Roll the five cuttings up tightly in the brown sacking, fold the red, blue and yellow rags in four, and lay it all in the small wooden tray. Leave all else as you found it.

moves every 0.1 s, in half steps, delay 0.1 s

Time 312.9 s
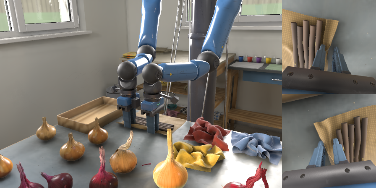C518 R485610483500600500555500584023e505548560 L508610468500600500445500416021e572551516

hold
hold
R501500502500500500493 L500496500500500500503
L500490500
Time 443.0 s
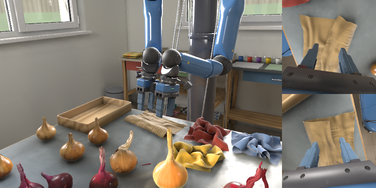C518 R502598500486598487572519567057e516558585 L520598480486598487428481433058e592559532

R482486483 L481488481
R481492481501500497500 L481492481502500499500
R489496490 L489496490
R497498499
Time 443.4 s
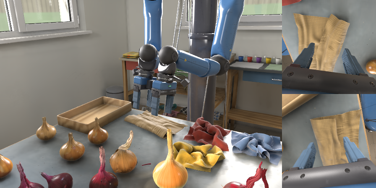C518 R498595497487598488572517567070e515557581 L517595476487598488428482433071e587558528

hold
hold
R500500500
R500502500500500500488 L500500500500500500488
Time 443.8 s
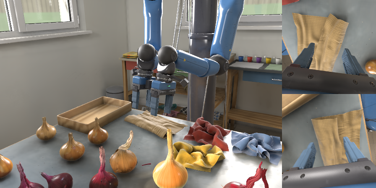C518 R498595497488598488572517567070e514557581 L516595476487598488428482433071e587558528

R507508507 L506508506502500499500
R517518515502502499476 L514518515502502499476
R521522518503502498500 L518522517501502497500
R518522517503502498466 L516520514501502497470
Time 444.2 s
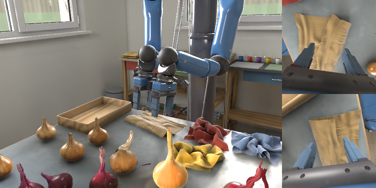C518 R499597498488599489573517567068e515557583 L518597477488599489427483433064e588558529

R513520513 L511520510503502498500
R508522509501502497500 L507522507
R505522504 L505522504
R503520501502500499500 L503520501
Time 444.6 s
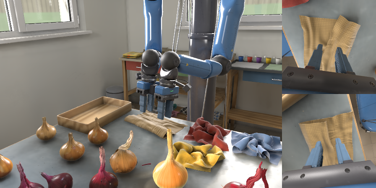C518 R502602501489599490574515566034e516558585 L521602480489599491426486434034e591559531

R500518500 L500518500
R500518500 L500518500
R500518500 L500518500
R500516500 L500516500
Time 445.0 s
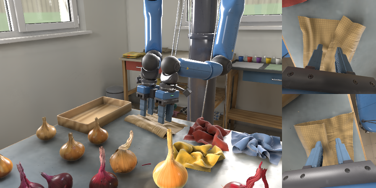C518 R503607502490599491574514566034e516558586 L521607480489599491426486434034e592559531

R500514500 L500514500
R500514500 L500516500501500497500
R500516500 L500514500
R500518500502500499504 L500516500502500499504
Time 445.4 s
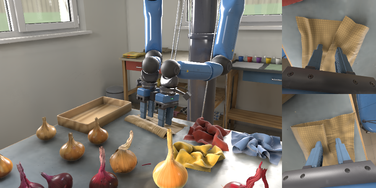C518 R503609501489599490574514566034e516558586 L521609480489599490426486434034e592559531

R498520501 L499516498
R498520501504500495507 L497510495502500499507
R497518499 L497510495502500499500
L497510495502500499509
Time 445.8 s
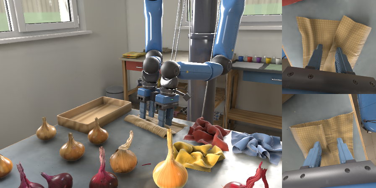C518 R503609501489599489574515565041e516558586 L521611480490599491426487434034e591559531

R497518499507498496500 L498510497501500497500
R497518499507498496505 L498510497501500497504
R497518499506500494500
R497518499506500494503 L498510497503500498503
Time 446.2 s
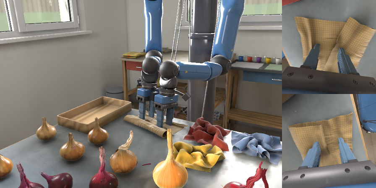C518 R502609501489599490574514566046e516558585 L520610480491599492426488434046e590559530

R494518499 L497510495
R494518499506500494503 L495510496502500499504
R494518499 L495510496
R494518499506498494503 L495510496501500497504
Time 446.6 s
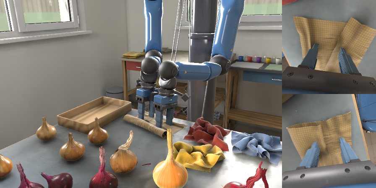C518 R502609500490599491574513566052e515558584 L520610479492599493426489434052e589559529

R494518499 L494510494
R493518497 L494510494502500499500
hold
L497508495
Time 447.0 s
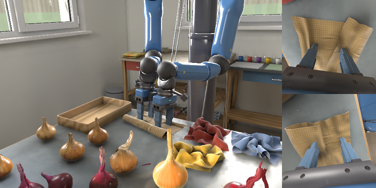C518 R501609500491599491574512566054e515558583 L519611479493600494426491434055e588558528

hold
hold
hold
hold
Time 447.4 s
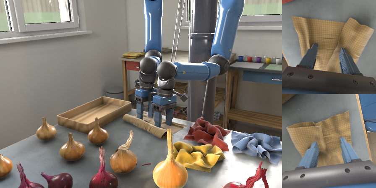C518 R501609499491599491574512566055e515558583 L519611479493600494426491434055e588558528

hold
hold
hold
hold
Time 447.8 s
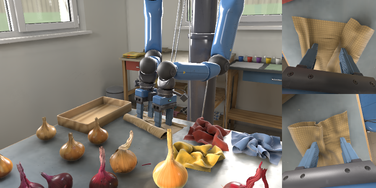C518 R501609499491599491574512566055e515558583 L519611479493600494426491434055e588558528

hold
hold
R500520504507500496500
hold
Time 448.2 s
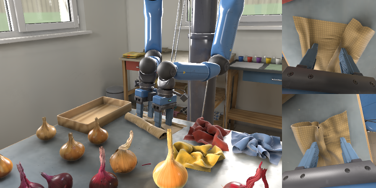C518 R501609499491599491574512566055e515558583 L519611479493600494426491434055e588558528

hold
hold
hold
hold
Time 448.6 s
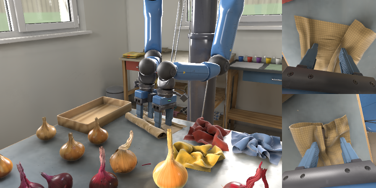C518 R501610499492599493574510566055e515557582 L519611479493600494426491434054e588558528

hold
R499508503
R499498503
R499484503500500500500
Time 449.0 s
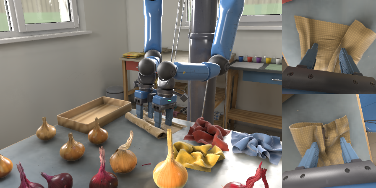C518 R501610499493600494574509566055e515557582 L519611478493600494426491434055e588558528

R501474502
R500474500
R499478498498500501500
R499482498498500501508
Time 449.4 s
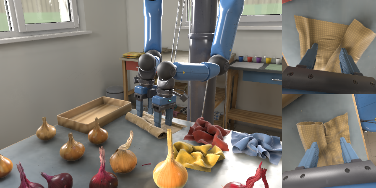C518 R501605500493600493574510566055e515557582 L519611478493600494426491434055e587558528

R497484495502500499500
R492486491503500498515
R487490487
R482490483502500499507
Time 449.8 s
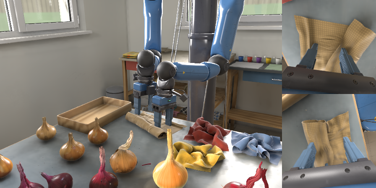C518 R500601499493600494574509566070e514557580 L519611478494600494426491433055e587558528

R476490477502500496500
R471494473502500496507
R467496471503500498500
R470496472
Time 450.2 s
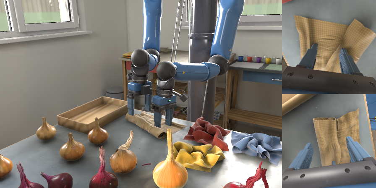C518 R494600494495600496574506566084e512555574 L519611478494600494426491433055e587558528

R482498483
R494500494
hold
hold
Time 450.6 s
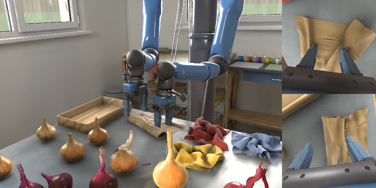C518 R491599491496600496574506567084e510553570 L519611478494600494426491433055e587558528

R489490516495500496497
R478478536491500489494
R473476543488502489500
R472480542489502490491
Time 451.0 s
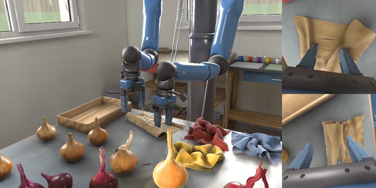C518 R488596496501600491575505566084e509555574 L519611478494600494426492433055e587558528

R474484541489500490500
R476488537489500490500
R478494536485502488492
R478496536481502486497
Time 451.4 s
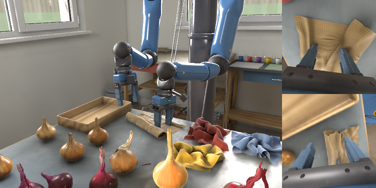C518 R482592504508598482576506565073e509557584 L519611478494600494426491433055e587558528

R478496536481502486500
R478496533481504486500
R480498532480504484500
R481498529481502486500
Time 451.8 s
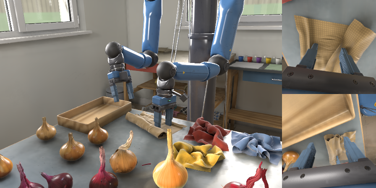C518 R478591512519593467578506562072e510559593 L519611478494600494426491433055e587558528

R489500516488502493500
R495500503496500498500
hold
hold
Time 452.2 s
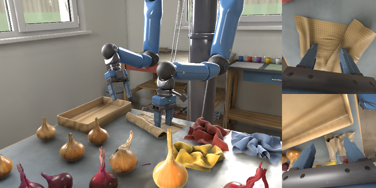C518 R475591516523589460579507561072e512560598 L519611478494600494426491433055e587558528

hold
hold
hold
R499502498
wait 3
R528504492508504512487
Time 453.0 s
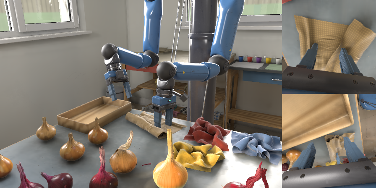C518 R475591516523589460579507561072e511560598 L519611478494600494426491433055e587558528

R554508484514506522475
R562510482515506526500
R556510483515506526463
R549514483516506525500
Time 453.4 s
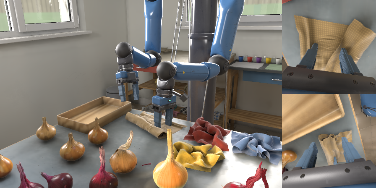C518 R486593513506595469579514559055e515560600 L519611478494600494426491433055e587558528

R540516481515508524484
R536518482514506517500
R533522481513504509500
R530526480512504504500
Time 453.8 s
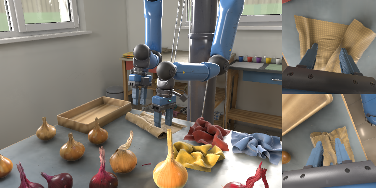C518 R495597509490597479579520557032e516560597 L519611478494600494426491433055e587558528

R527528483511502502495
R520528487511502502500
R513526491509504503500
R506522494507502503500
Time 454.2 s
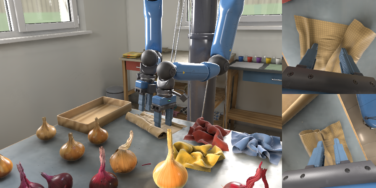C518 R501603506487598488580518557027e516559591 L519611478494600494426491433055e587558528

R502520499
R500518500
R500516500
R500514500
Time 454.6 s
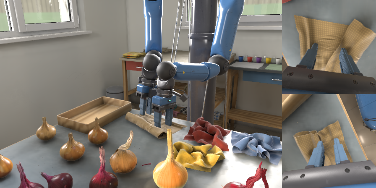C518 R501607505486598490580517557027e516559590 L519611478494600494426491433055e587558528

R500514500
R499512498
R499510498
hold
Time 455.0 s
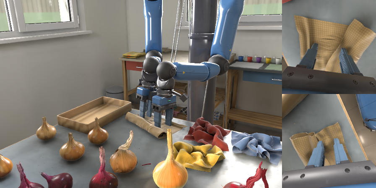C518 R501610505486598490580517557027e516559590 L519611478494600494426491433055e587558528

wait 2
R500506500
R500510500
R499512498500498500500
R499512498502498499504
R499514498502498499500
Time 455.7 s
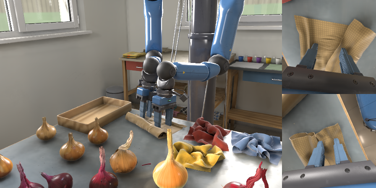C518 R501610505486598490580517557027e516559590 L519611478493600494426491434055e587558528

R499512498501496497507
R497514499501496497500
R497514499502496499504
R497514499502494499500
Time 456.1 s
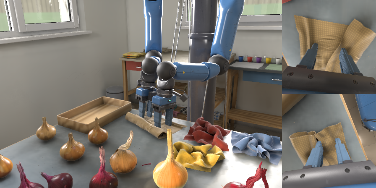C518 R501610505488599491579515559033e516559589 L519611478493600494426491434055e587558528

R498514501502494499503
R497512499
R497512499502496499504
R494512499502494499500
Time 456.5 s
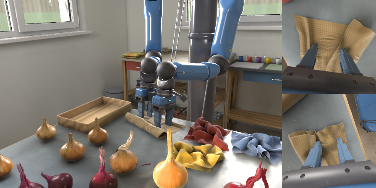C518 R501610504490599491577514562039e516559588 L519611478493600494426491433055e587558528

R494512499502496499503
R494512499501496502500
R496512498501494502503
R493512497502494499500
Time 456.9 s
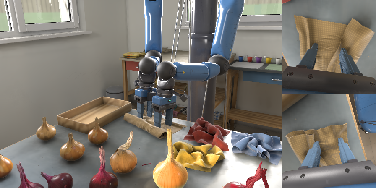C518 R501610504491599492575511565046e515558587 L519611478493600494426491433055e587558528

R493512497502496499503
R492512495500496500500
R493512497500496500500
hold
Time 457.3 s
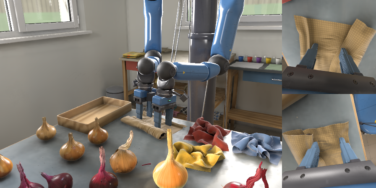C518 R500610503494600494573509568052e515558585 L519611478493600494426491433055e587558528

hold
R496510498
hold
R497508499 L499506498500500500497
R497494499 L500490500498500501500
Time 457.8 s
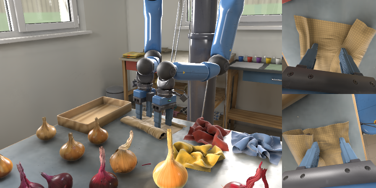C518 R500610503494600494572508569052e514558585 L519611478493600494426491433055e587558528

R498478501498500504497 L500472500498498504496
R501468502498500504496 L500464500496498505500
R502466503498502501500 L504466502
R501470502 L505472504497498502500
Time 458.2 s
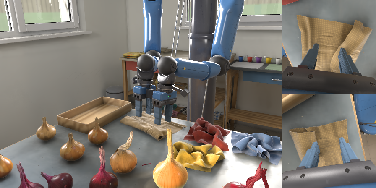C518 R500606503492599493572510568051e515558586 L519605478491599492427488433052e588558529

R499476498500502500509 L505480504496498505485
R490482488502502499500 L511490510494498509500
R480484477505502497519 L520494516489496512486
R473486465504502495500 L531496525485494514500
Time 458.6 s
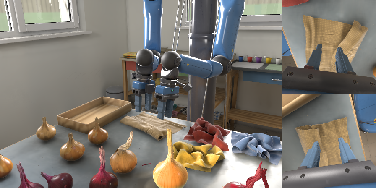C518 R498601501493600494573509567047e514558584 L521601480486598488429482432030e592559531

R466486458504500495528 L537496531484494515487
R463490457504500495500 L536498529484494515500
R470494460504502495504 L525500524485494514500
R482498469 L511502517490496511500
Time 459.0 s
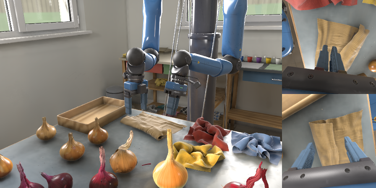C518 R491598492497600497574504567077e510554572 L528600486476594475435466432010e607560542

R491498475502502499500 L498506516495498508496
R499500477502502499500 L490510518494500506500
R505502475502502499504 L485512521493500504495
R511502476501502497500 L480514520496500505500
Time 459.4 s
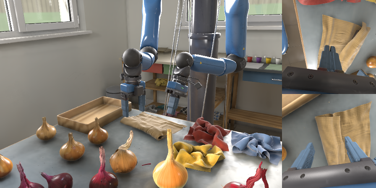C518 R489598486499600499575502566081e508550565 L528602490471591469438458434000e614559545

R516502480 L480514517496500505500
R519502481502500499500 L481512515
R520502483 L480512513
R520502483 L479512511
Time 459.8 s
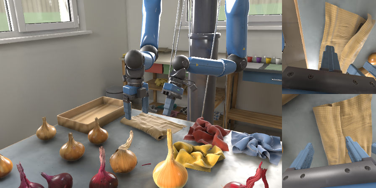C518 R493599482500600500576500565081e508548560 L523605494469589467439455435000e615559545

R522504483 L479512509
R519504485 L483514506
R512502490 L489512505
R507504493 L494510502
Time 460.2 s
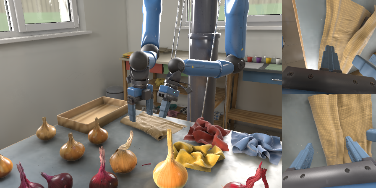C518 R497599478500600501576500565081e510546557 L519608496469589467439455435000e612560543

R505504497 L496510500
R503504498 L498510501
R502504499 L500510500
R502504499 L500510500
